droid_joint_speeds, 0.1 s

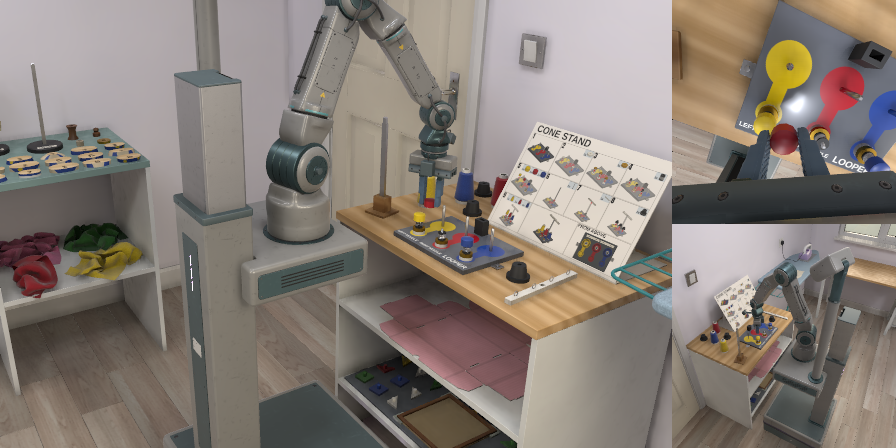R joints -14 18 -23 130 13 34 -46, 424 -36 869, -1 0 -100, 47 -88 -1, 29. Torso joints 466. Base. Camera -705 -1329 1524, 50 77 -39, 84 -54 1

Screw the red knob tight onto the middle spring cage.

[0.59, -0.01, 0.22, -0.01, -0.13, -0.01, -1.36, 1.00, 0.000, 0.000, 0.000, 0.00]
